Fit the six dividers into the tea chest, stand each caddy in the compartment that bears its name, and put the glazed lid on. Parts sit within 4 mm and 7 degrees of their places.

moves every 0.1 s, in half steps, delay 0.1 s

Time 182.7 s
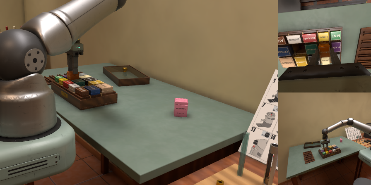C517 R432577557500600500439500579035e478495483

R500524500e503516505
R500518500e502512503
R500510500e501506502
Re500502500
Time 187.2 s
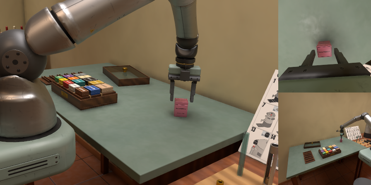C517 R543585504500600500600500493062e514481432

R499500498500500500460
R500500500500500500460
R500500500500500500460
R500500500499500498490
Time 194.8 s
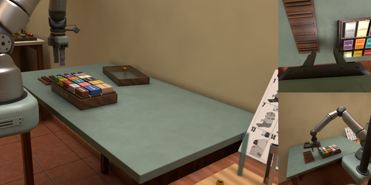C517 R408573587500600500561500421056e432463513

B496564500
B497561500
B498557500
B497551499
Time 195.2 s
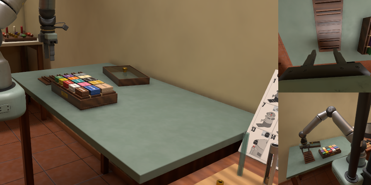C517 R391573610500600500561500421056e414463536

B497545499
B499538500
B499530500
B498522500
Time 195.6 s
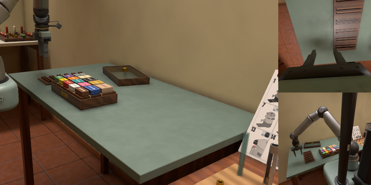C517 R379573625500600500561499421056e402463552

B499514500
hold
hold
hold
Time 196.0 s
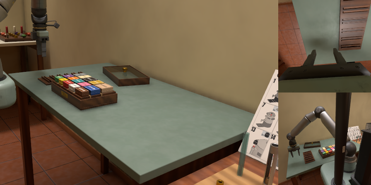C517 R376573629500600500561499421056e397463558

hold
hold
hold
R507500500500500500490
R521500499500502500500
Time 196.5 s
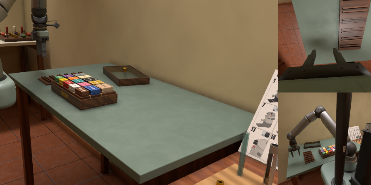C517 R376573629500600500561500421056e397463557

R549500500500504500500
R579500503500506500500
R606500500500508500500
R619500499500508500500
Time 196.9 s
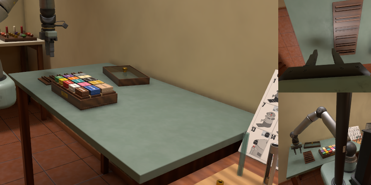C517 R390573629500600500558499418046e402464556

R625500500500508500500e555520482
R628500501500508500500e555526482
R628500501500508500500e550528486
R628500501500510500500e548532489
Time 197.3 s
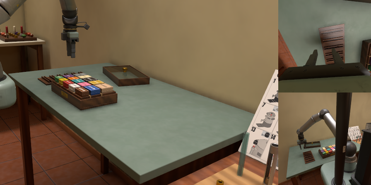C517 R418573629500600500553500415046e413468552

R628500501500510500500e545536493
R625500500502508499500e545540496
R623500501502508499500
R628500501499508498500
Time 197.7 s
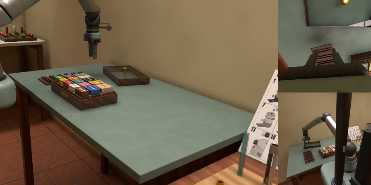C517 R446573629500600500547500412046e424476550

R628502501499508498500
R621504502502508499500
R609514501502508499500
R590526501499508498500
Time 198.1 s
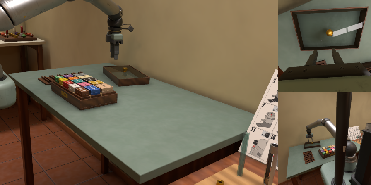C517 R474574629500600500541500409046e432490552

R558530502
R529524501
R512512500502500499500
hold
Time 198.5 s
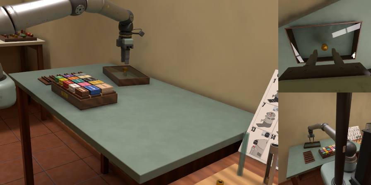C517 R485579629500600499538499408046e434504557

hold
hold
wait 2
R500498500
hold
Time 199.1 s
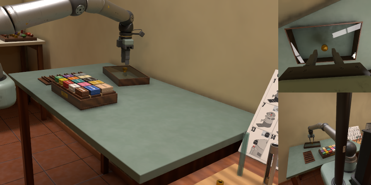C517 R485579629500600500538500408046e435504556

hold
hold
R500518500
R500538500
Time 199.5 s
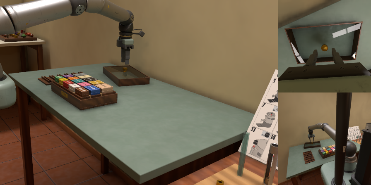C517 R485579629500600500538500408046e435504556

R500546500
R499540498
R499526498
R500510500500502500460
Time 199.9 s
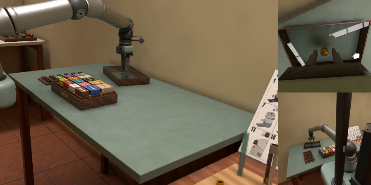C517 R485588629500600500538500408046e435508557

R501502502500502500460
R500502500500500500460
R500502500500500500490
R500502500500500500490
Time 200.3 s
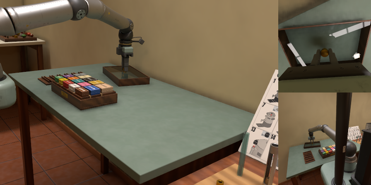C517 R485589629500600500538500407025e435508557

R500502500500500500490
R500500500
R500490500
R500474500
R500442500
R500416500e496466490
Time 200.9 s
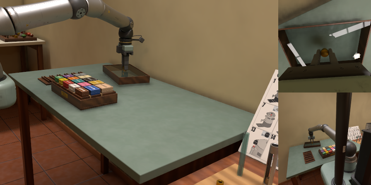C517 R485585629500600500538500407025e435507557

R497412495500498500500
R492426484
R479454459500496500500
R467480431500494500500
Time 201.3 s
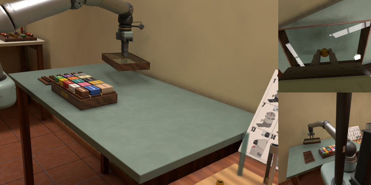C517 R484568627500600500539500408025e434497553

R454492406500492500500
R445496393500490500500
R444498387498490501500e483414407
R444498387499490503500
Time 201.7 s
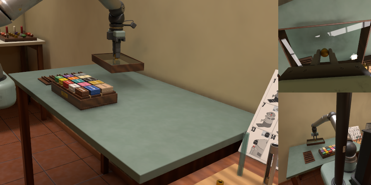C517 R474567605501600500545500411025e433475535

R442498388499490503500
R442498388498490501500
R445498388498490501500
R444498387498490501500
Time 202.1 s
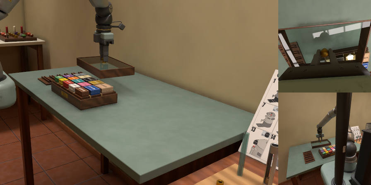C517 R461567580501600500552500415025e426459517

R444498387498490501500e447452434
R444498391498490501500
R452502403498492501500
R460504421498494501500
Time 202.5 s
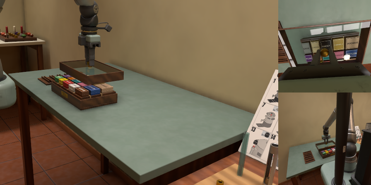C517 R449567555501600500558500419025e413447502

R476510449501496502500
R489514474
R496510490498498501500
hold
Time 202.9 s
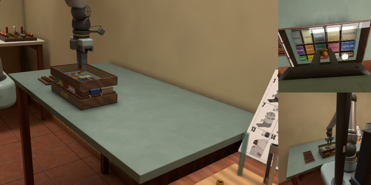C517 R444570546500600501560500420025e407444498

hold
hold
R500504500501500497500
R498508501502502496500
R498508501502502496500
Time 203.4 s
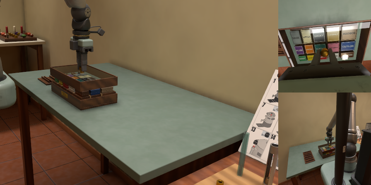C517 R444571545501600500561499421025e407444498

R500508500
R499510498
R500510500502500499500
R498510501
